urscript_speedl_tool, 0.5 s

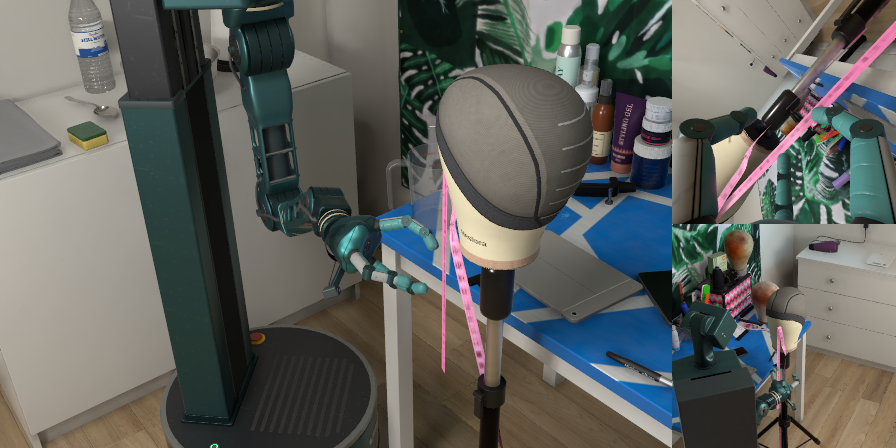R 85 704 1028, 81 13 -58, 55 18 81, 73, tips 0 -44 152, 39 22 153, -39 23 153. Camera 833, -3 51 86, 100 6 0

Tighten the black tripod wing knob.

speedl(in_tool([-0.005, 0.059, 0.010, 0.41, 0.09, -0.26]), a=5)
rq_move(129)
set_thumb([0.000, 0.000, 0.000])
set_index([0.000, 0.000, 0.000])
set_middle([0.000, 0.000, 0.000])
